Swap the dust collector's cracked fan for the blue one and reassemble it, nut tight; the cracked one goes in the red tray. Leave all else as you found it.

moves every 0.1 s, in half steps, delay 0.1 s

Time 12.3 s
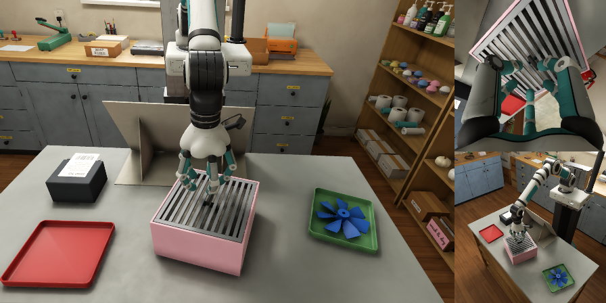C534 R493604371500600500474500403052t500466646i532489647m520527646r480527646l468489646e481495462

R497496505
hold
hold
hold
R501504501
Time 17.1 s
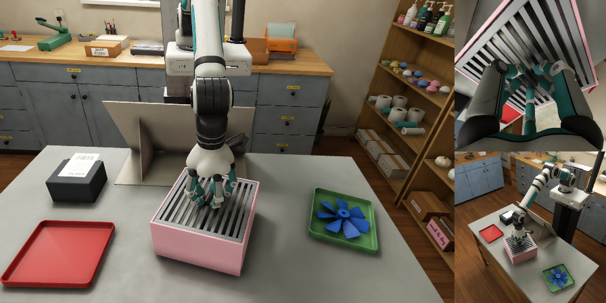C534 R496616371500600500475500403037t500474647i523493647m515521646r485521646l477493647e483501458

Ri495502500m498497500r502497500l505502500
Ri495502500m498497500r502497500l505502500
Ri495501500m498497500r502497500l505502500
Ri495501500m497497500r503497500l505502500
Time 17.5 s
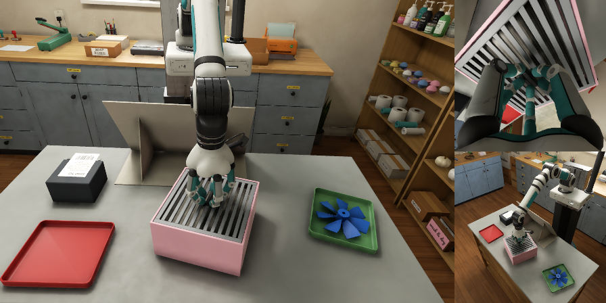C534 R496616371500600500475500403032t500473646i517495647m513518646r487518646l482494647e483501458

Ri494502499m497496500r503496500l505502499
Ri494502499m497496500l506502499
Ri495502500m500501500r501498500l505501500
Ri499500500m501501500r500501500l504501500
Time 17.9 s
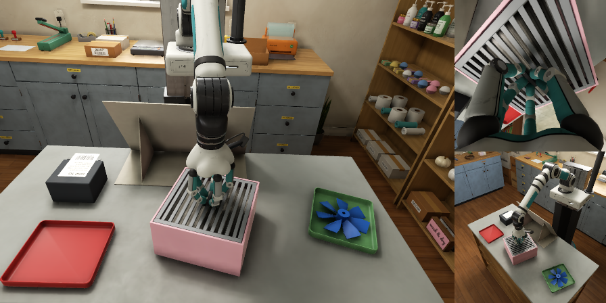C534 R496616371500600500475500403027t500473646i511496647m511515647r489515647l488496646e483501458

Rt500502499i497501498m497497498r502497498l502500498
Rt500506498i492503495m494492496r506493496l507502495
Rt500507498i489503494m492490495r507491495l509503494
Rt500506498i490503494
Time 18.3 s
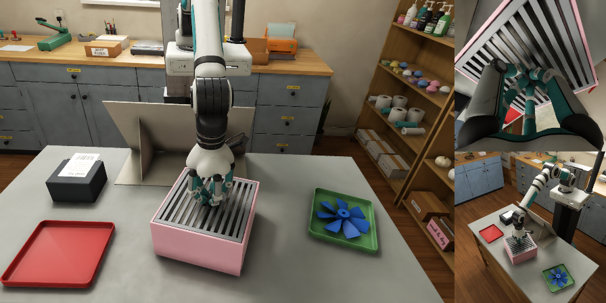C534 R496616371500600500475500403024t500474646i510497647m511514646r489513646l490497646e483501458

Rm494495496r506494496l509502495
hold
Ri491502494r506495496l509501495
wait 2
R498492504
R498484504
R500474503i490501495m494496497
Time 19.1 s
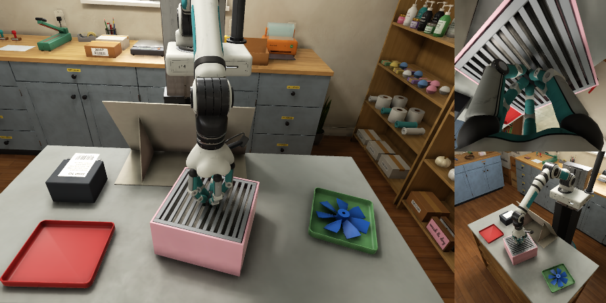C534 R496616371500600500475500403021t500475646i510497646m510512646r490512646l490497646e483501459

R500464503
R512450505t500506497m493496496r507495495l510501494
R533440511t500507497i488501493m492494495r508494495l511501493
R561448518t500508496i487502492m491493494r509493494l513501492
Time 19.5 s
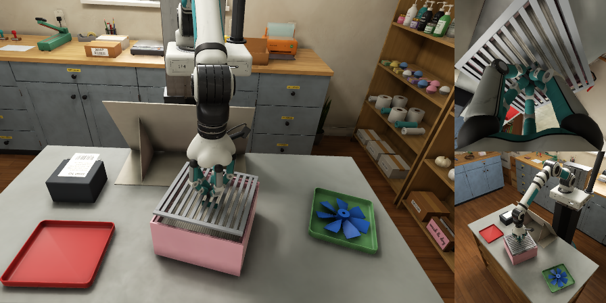C534 R497609372500600500475500403021t500475646i510497646m510512646r490512646l490497646e483497461

R586468522500498500500i486502492r509492494
R600484526500496500500
R603494526501496499500m491493494
R603498526501494499500i486501492
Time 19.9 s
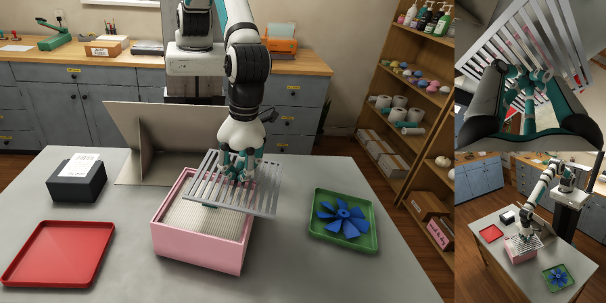C534 R515601376500600500477500403020t500476646i509497646m510512646r490511645l490497645e491494465

R602498528500494500500
R599496530499494499500
R598496536499494499500
R597496543500494500500
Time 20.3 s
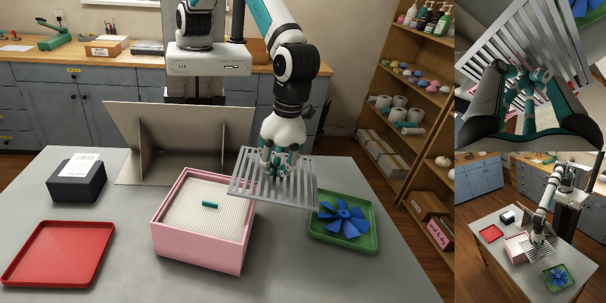C534 R538601382500600500481500402020t500476646i509497646m510512645r490511645l490497645e501496467

R595496550501494499500
R589496558500494497500m490494494r509493494l513500493
R584496565499494499500
R578496570500494500500
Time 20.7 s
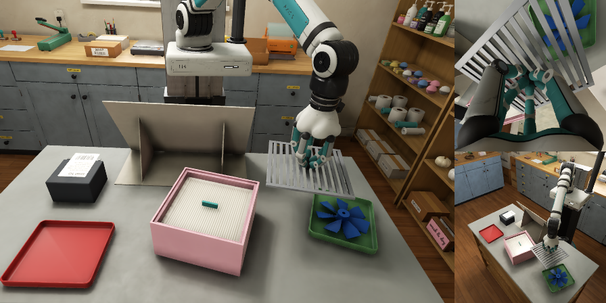C534 R559601392500600500485500401020t500476646i509497646m510512645r490511645l490497645e510496472

R575496575501494499500
R570496579501494499500
R564496585500494500500
R561500587500494500500
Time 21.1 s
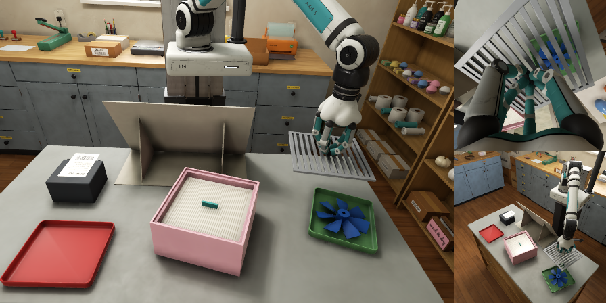C534 R577601408500600500490500401020t500476646i509497646m509512645r490511645l490497646e518494479

R561502587500494497500i486500491l513499492
R560514586501494499500
R557528583500494500500
R552548574500494500500
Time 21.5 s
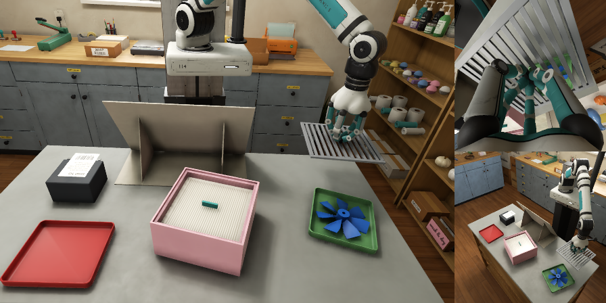C534 R591603427500600500494500400020t500476646i509497646m509512645r490511645l490497645e524491487

R546564564t500508496i486500492m490495495r510494494l513499493
R534580550501496499500
R523592535
R513596523499496499500
